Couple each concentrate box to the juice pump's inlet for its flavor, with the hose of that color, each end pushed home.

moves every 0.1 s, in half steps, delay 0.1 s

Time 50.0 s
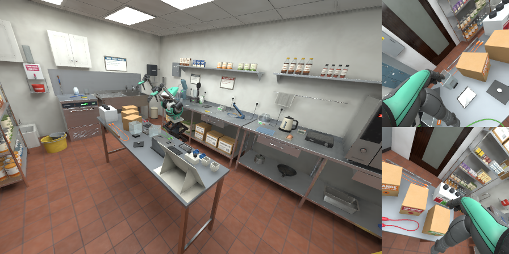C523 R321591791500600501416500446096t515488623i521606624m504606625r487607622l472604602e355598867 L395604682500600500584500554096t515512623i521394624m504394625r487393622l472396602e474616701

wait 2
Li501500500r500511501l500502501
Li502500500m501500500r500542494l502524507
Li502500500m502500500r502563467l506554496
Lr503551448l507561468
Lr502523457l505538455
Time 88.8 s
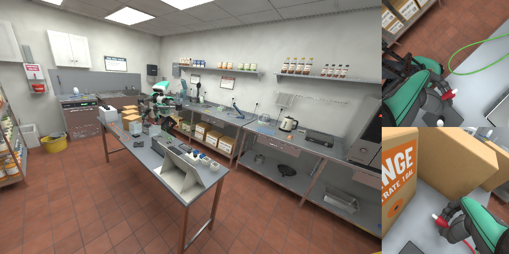C523 R341699732503597478411513544017t514529624i524562625m506559625r490541557l478541552e315637799 L393685708459581457431442457016t515469625i524438626m507438624r490457556l478458551e474626722

R509454533497502492500e472472517 L513460509503536486500
R506452535497502492500e472452519 L507460509503536486500t503475491i498512496m499513494
R504452537497502492500e471438523 L501462510502536484500t503473489i498513495m499514493
R500450538497504490500e473432527 L495462512500536484500t504471488i497514495
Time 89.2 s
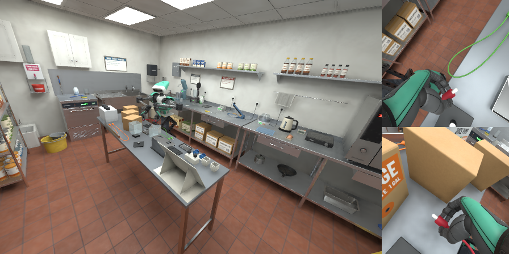C523 R343690738508597475413519545017t514529624i524562625m506559625r490543556l478542551e309632803 L395678711458585470417450475016t515469625i524438626m507438624r490457556l478458551e475625722

R496452542497504490500e472428535 L490464515500538484500t503479493i498510497m499511495
R491454543497502490500e472440539 L484466516497538486500
R487456543497502490500e469458543 L480468518497536486500t502480493
R482460542497504490500e469466547 L474468519495536485500
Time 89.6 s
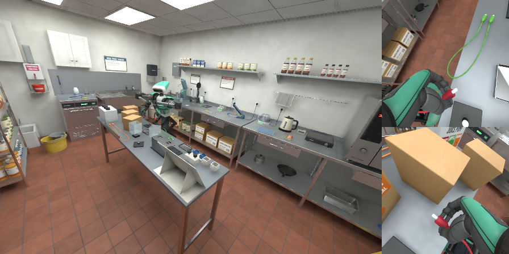C523 R343681746514595472415526546017t514529624i524562625m506559625r490543556l478542551e303618810 L394670714461590480408460499016t516469625i524438626m507438624r490457556l478458551e470620720

R478460542497504492500t505527490m500486493e471462551 L468468519495536485500
R473462543497502492500e470464555 L466470521493536485500
R471466543497502492500 L465472523493536485500
R469464543497502492500 L463468522493536485500e450454495
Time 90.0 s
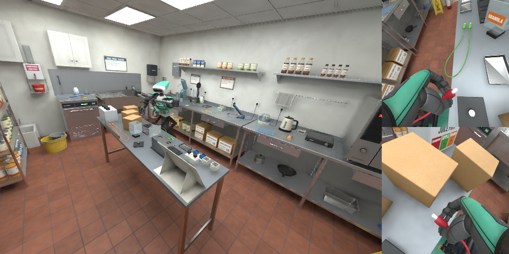C523 R339673755519593469418533548017t514529624i524562625m508559625r490543556l478542551e296611821 L388664718466593486408470524016t516469625i524438626m507438624r490457556l478458551e461613717

R469466543497502492500 L464470520495536485500e451442505
R469466543497502492500 L464470520495536485500e453442509
R469466543497504492500 L463470522493538487500e454442515
R469466543497504492500 L461470522493538487500e452448517
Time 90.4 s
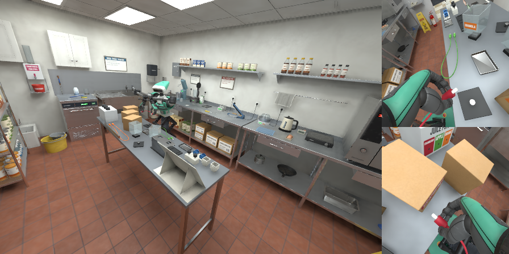C523 R333666764525591466421539548017t515529624i524562625m508559625r490543556l478542551e290609834 L381658723474596490414481548016t516469625i524438626m507439624r490457556l478458551e451602717

R468468541497502492500 L458472522493536485500e450454515
R466470541497502492500 L450472521493536485500e441450522
R462472540497502492500 L438474520493536485500e437448528
R458476540497502494500 L422476520495534487500e425458528
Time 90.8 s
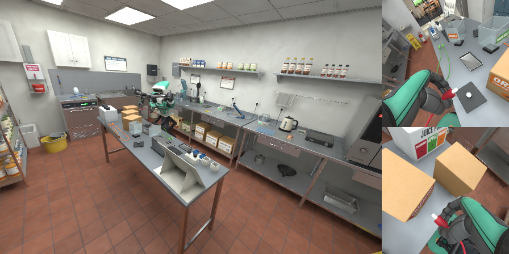C523 R326659772529588463425545548017t515529624i524562625m508559625r490543556l478542551e286609848 L372653727481598492428492569016t516469625i524438626m507439624r490457556l478458551e440592721

R456478538498502496500 L408482518495530489500t502477491i498511496m499512494e413478521
R454480535498502496500 L400490512497520494500t502474490i498513495m499513493e406496514
R450484533 L397498505498510498500t502471489i498514495m499514493
R449488531500500498500 L396504499500504500500
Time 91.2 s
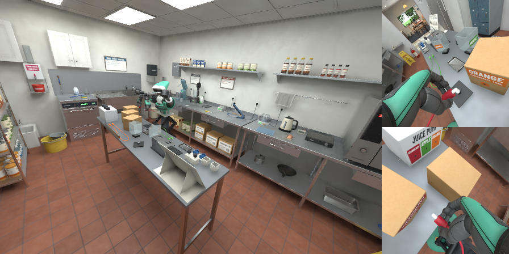C523 R317654780532586461428549549017t515529624i524562625m508559625r490543556l478542551e284611861 L355649730488599491444500583016t516469624i524438626m507439624r490457556l478458551e422586725

R447492529500500498500 L394508499
R445494526t505527490i498488496m497486493 L394508497
R443496524 L394508497
R445498522 L396508497
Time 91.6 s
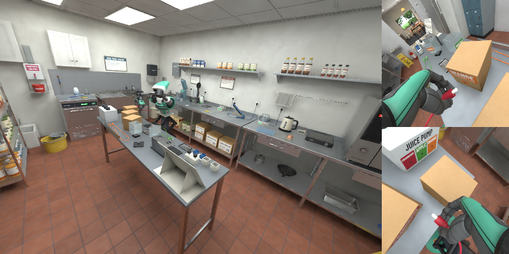C523 R306652786534586461429550549017t515529624i524562625m507558625r490543556l478542551e284614872 L333650730489599492445501584016t516469625i525439626m507439624r490457556l478458551e403589731

R448498521 L396508497
R454498517 L398506497
R464498516 L404506498e423554548
R475498511 L426506498e436556538
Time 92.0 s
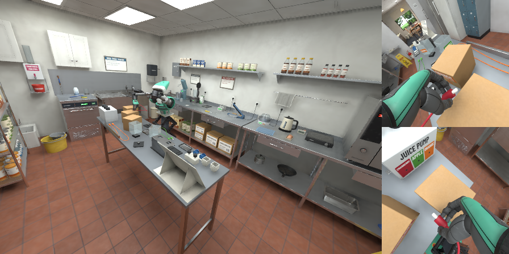C523 R295652790534586461429550549016t516528624i524562625m505557625r490543556l478542551e285617878 L311651730489599492445501584016t516469625i525439626m507439624r490457556l478458551e385595740

R483498506 L450506497e459548524
R492498503 L476500496
hold
Rt502527490m500488494 Lt503474490i497511496m498512494
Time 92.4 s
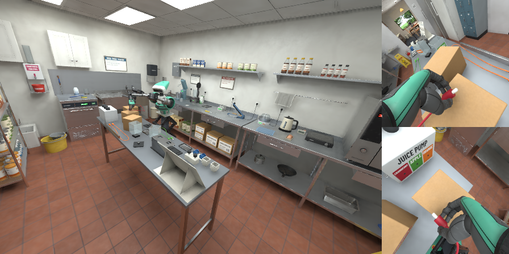C523 R291652791533586461429550549016t516528624i524562625m505557625r490543556l478542551e285618880 L300652730489599492445501584016t515469625i525439626m507439624r490457556l478458551e376604746

R502498500 Lt502479493i497509498m498510496
hold
Li498510497
hold
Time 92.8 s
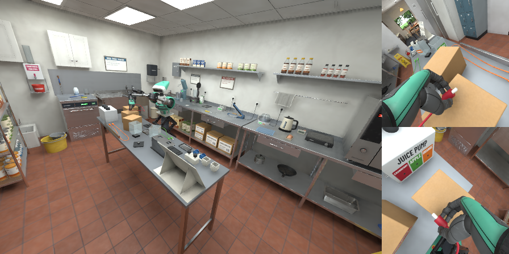C523 R291652791533586461428550549016t515529624i524562625m505558625r490543556l478542551e285618880 L300652730488599492445501584016t516469625i524438626m506439624r490457556l478458551e376604746

L500502500
L500514500e497518492
L500524500e497526488
Re502496502 L500530498e497526486
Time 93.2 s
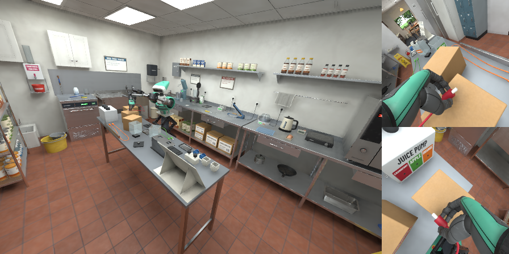C523 R291652791533586461428550549016t515529624i524562625m505558625r490543556l478542551e285618880 L300653730488599491445501584016t516469625i524438626m506439624r490457556l478458551e376606746

L500526498t501486496i499507498m500506497e497522488
L500512500t500497499i500502499m500502499e501514494
Lt500501500i500499500m500499500e498514496
Lt499501500i500498500m500498501
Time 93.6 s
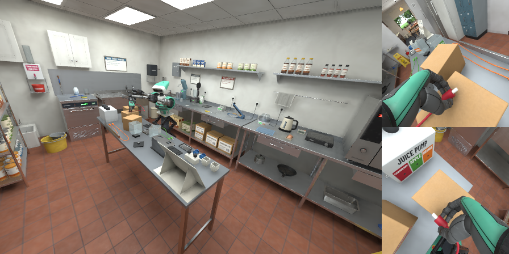C523 R291652791533586461428550549016t515529624i524562625m505558625r490543556l478542551e286617880 L299658729488599491445501584017t516470625i524438626m506439624r490457556l478458551e375610744

Rt501527490 Lt499501500i500498500m500497501
Lt499502500i500498500m500497500
Lt500504500i500496500m500497500
Lm500499500
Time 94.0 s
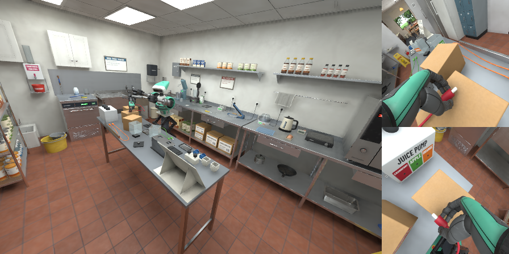C523 R291652791533586461428550549016t514529624i524562625m505558625r490543556l478542551e286617880 L299658729488599491445501584023t516473625i524435626m506436625r490457556l478458551e375611743

hold
Lt500499499m500499500r500501502l500501504
Li500500499r500502506l500501503
Lt499498500m500498501r500501504l501502506
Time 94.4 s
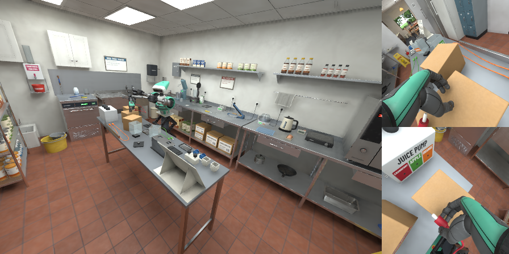C523 R291652791533586461428550549016t513529624i524562625m505558625r490543556l478542551e286617880 L299658729488599491445501584028t516476625i524431626m506435625r490457557l478459552e375611743

Li500501499l500500503
Li500501500r500500502l500500503
Lm501500500l500500502
Rt505527490m500486492 Lr500500502
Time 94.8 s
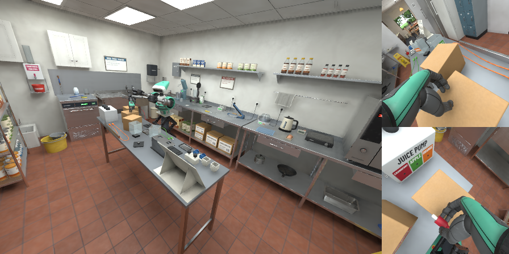C523 R291652791533586461428550549016t512529624i524561625m505559626r490543556l478542551e286617880 L299658729488599491445501584026t515474625i524432625m506433625r490459561l478460557e375611743

Lr500500502
Lr500500502l501500501
Lr500500502
hold
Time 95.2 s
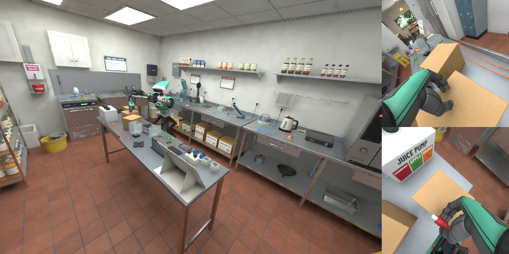C523 R291652791533586461428550549016t512529624i524561625m505559625r490543556l478542551e286617880 L299658729488599491445501584026t515474625i524433625m507433625r490459564l478460558e375611743

Lr500501501l500501501
Rt507527490 Lr500501501
hold
hold
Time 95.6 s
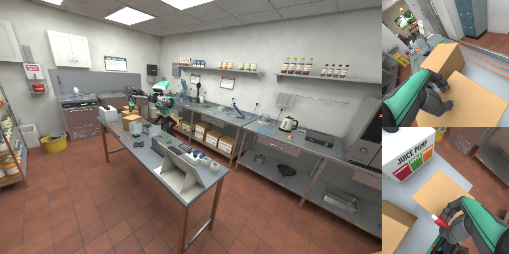C523 R291652791533586461428550549016t512529624i524561625m505559625r490543556l478542551e286617880 L299658729488599491445501584026t515474625i524433625m507433625r490460566l479461560e375611743

hold
hold
hold
hold
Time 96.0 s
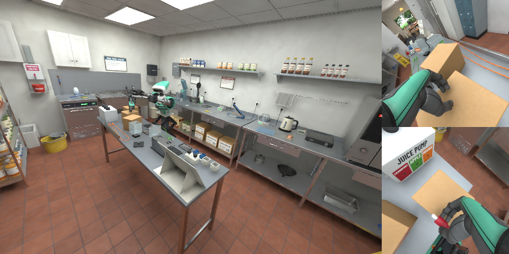C523 R291652791533586461428550549016t513529624i524561625m505559625r490543556l478542551e286617880 L299658729488599491445501584026t515474625i524433625m507433625r490460566l478461560e375611743

hold
hold
hold
hold
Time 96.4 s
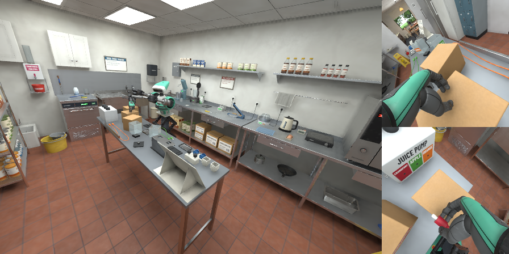C523 R291652791533586461428550549016t513529624i524561625m505559625r490543556l478542551e286617880 L299658729488599491445501584026t515474625i524433625m507433625r490460566l478461560e375611743

hold
hold
hold
Rt506527490i497487495m501486493
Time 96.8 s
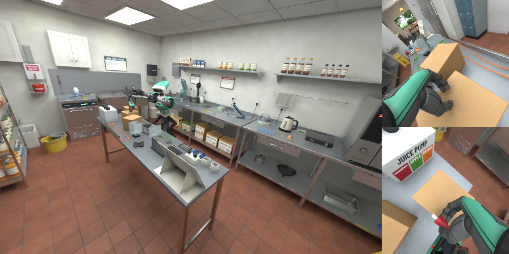C523 R291652791533586461428550549016t513529624i524561625m505559625r490543556l478542551e286617880 L299658729488599491445501584026t515474625i524433625m507433625r490460566l478461560e375611743

hold
hold
Ri499488496m498487494
hold
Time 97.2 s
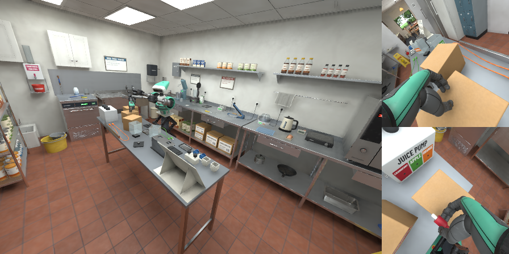C523 R291652791533586461428550549016t515529624i522561625m508559625r490543556l478542551e286617880 L299658729488599491445501584026t515474625i524433625m507433625r490460566l478461560e375611743

hold
hold
hold
hold
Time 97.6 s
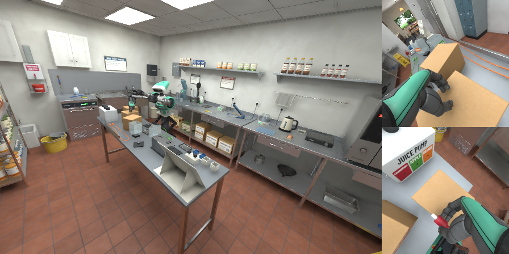C523 R291652791533586461428550549016t515529624i523561625m506559625r490543556l478542551e286617880 L299658729488599491445501584026t515474625i524433625m507433625r490460566l478461560e375611743

hold
hold
hold
Rm500486493
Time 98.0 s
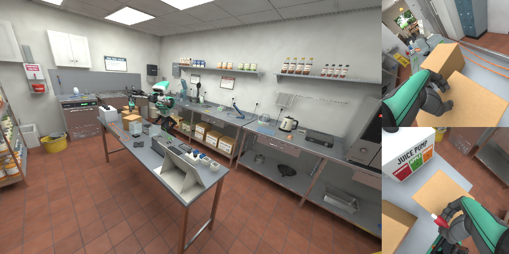C523 R291652791533586461428550549016t515529624i523561625m505559625r490543556l478542551e286617880 L299658729488599491445501584026t515474625i524433625m507433625r490460566l478461560e375611743

hold
hold
hold
hold
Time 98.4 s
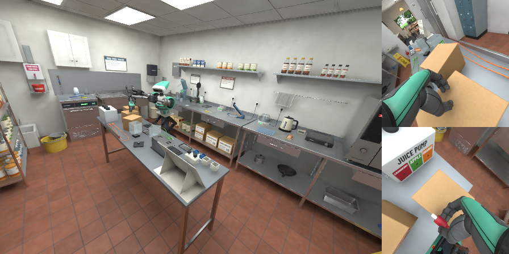C523 R291652791533586461428550549016t515529624i523561625m507559625r490543556l478542551e286617880 L299658729488599491445501584026t515474625i524433625m507433625r490460566l478461560e375611743

hold
hold
hold
hold
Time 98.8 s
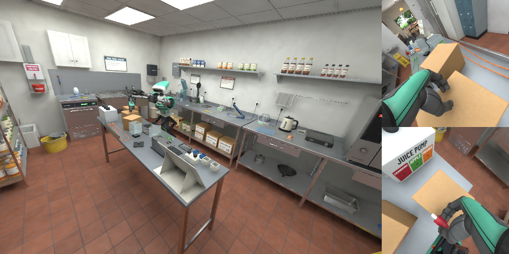C523 R291652791533586461428550549016t515529624i523561625m507559625r490543556l478542551e286617880 L299658729488599491445501584026t515474625i524433625m507433625r490460566l478461560e375611743

hold
hold
hold
hold
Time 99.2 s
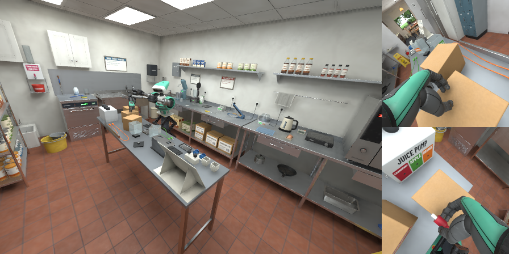C523 R291652791533586461428550549016t515529624i523561625m507559625r490543556l478542551e286617880 L299658729488599491445501584026t515474625i524433625m507433625r490460566l478461560e375611743

hold
hold
hold
hold
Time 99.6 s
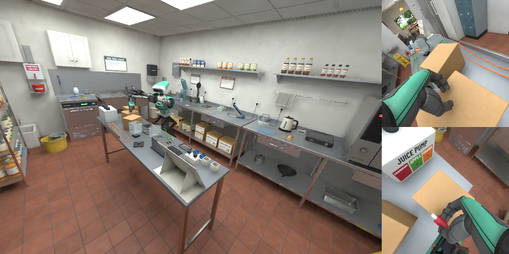C523 R291652791533586461428550549016t515529624i523561625m507559625r490543556l478542551e286617880 L299658729488599491445501584026t515474625i524433625m507433625r490460566l478461560e375611743

hold
hold
hold
hold
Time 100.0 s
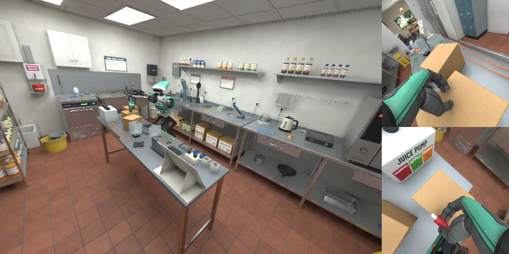C523 R291652791533586461428550549016t515529624i523561625m507559625r490543556l478542551e286617880 L299658729488599491445501584026t515474625i524433625m507433625r490460566l478461560e375611743

hold
hold
hold
hold
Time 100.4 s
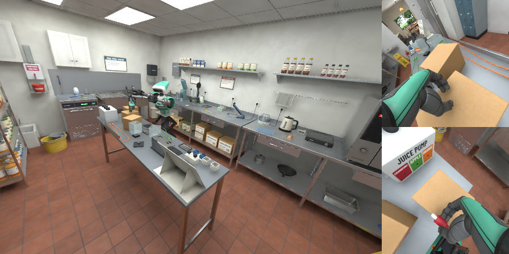C523 R291652791533586461428550549016t515529624i523561625m507559625r490543556l478542551e286617880 L299658729488599491445501584026t515474625i524433625m507433625r490460566l478461560e375611743

R504494500498500500500 L510484499500504500500t500502500i500498500m500498500
R508488501496500500500 L524466499502510500500t500505500i500495500m500495500
R512478503494498501500 L550448503506518501500e557452454
R516472504492498503500 L573444510512524501500e582428448
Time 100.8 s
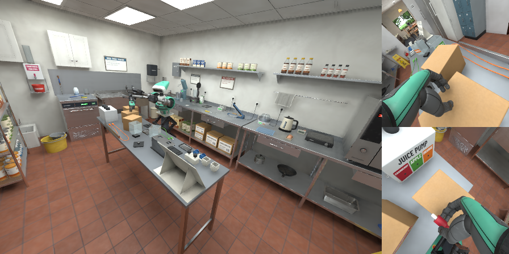C523 R291651791533585460429551548016t515529624i523561625m507559625r490543556l478542551e286617881 L301655729488599492448500585030t515476625i524431625m507431625r490460566l478461560e378609741

R520466504490496503500 L590460520518528500500e602420450
R522462504488496503500 L598482528524530501500e609430455
R522460504486496503500 L601498535528528499500e608462451
R520458504486496503500 L601502537530528497500e604490449
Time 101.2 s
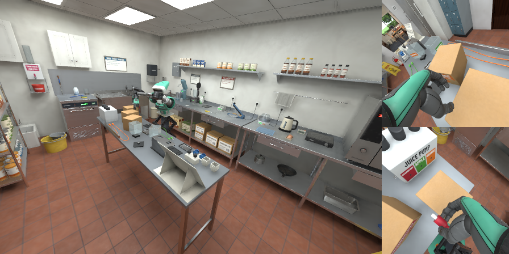C523 R295644792533583454426553542016t515529624i523561625m507559625r490543556l478542551e287617884 L318648733486599505465490593036t515479625i524428625m507428625r490460566l478461560e397594731

R522458504488494503500 L601504537532528497500e602508450
R522458504488496503500t503527490i499489496 L599506536532524497500
R522456504486496503500 L592508540533512493500
R522456504485496505500 L580514543533498487500
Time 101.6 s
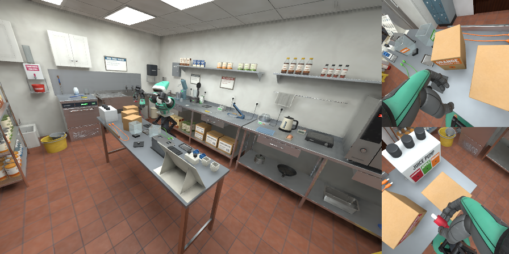C523 R299636793532579447424555535016t515529624i523561625m507559625r490543556l478542551e288616887 L338648742490595528483470594036t515479625i524428625m507428625r490460566l478461560e418594721

R522458504485494505500 L558516538532486481500
R520460504488494503500 L539516532526478479500
R520458504488496503500 L525516527522472478500
R520458504486496503500 L517516526518470480500e488502501
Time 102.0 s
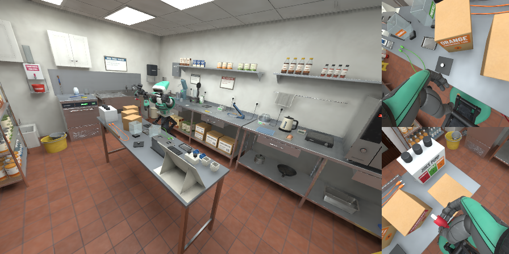C523 R304627793532574441421556527016t514529624i524561625m507559625r490543556l478542551e289615889 L352651750496588547473454584036t515479625i524428625m507428625r490460566l478461560e425599717

R522458504486496503500 L514514524516470480500
R522458504486496503500t505527489 L512512523516470480500
R524460504486494503500 L510512521516468480500
R522458504486494503500 L510514521516468480500
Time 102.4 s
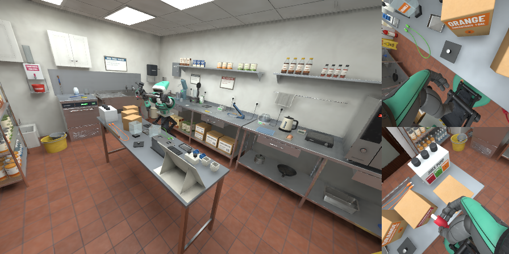C523 R308618794532568435420556519016t514529624i524561625m507559625r490543556l478542551e290614890 L355654756496582557449450570036t515479625i524428625m507428625r490460566l478461560e422600717

R522458504488496503500 L512516521516470480500
R522458504488496503500 L512516521516470482500
R522458504486496503500e507490509 L514514522518468484500
R522458504485496505500 L514514522520468486500
